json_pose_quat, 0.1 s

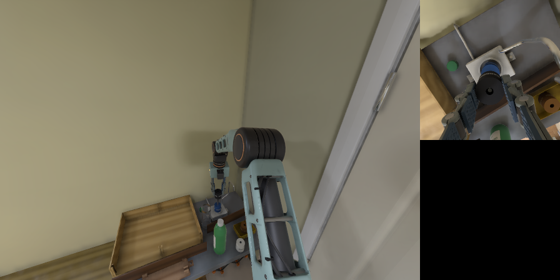R 614 -20 174, 6 0 -100, -3 -100 0, 37. Base. Camera 11 121 741, 91 -14 -38, -15 -99 0
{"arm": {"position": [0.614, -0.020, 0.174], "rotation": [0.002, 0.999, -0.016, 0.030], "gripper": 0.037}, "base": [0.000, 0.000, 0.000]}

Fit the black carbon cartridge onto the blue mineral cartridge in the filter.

{"arm": {"position": [0.614, -0.020, 0.150], "rotation": [0.003, 0.999, -0.016, 0.034], "gripper": 0.029}}
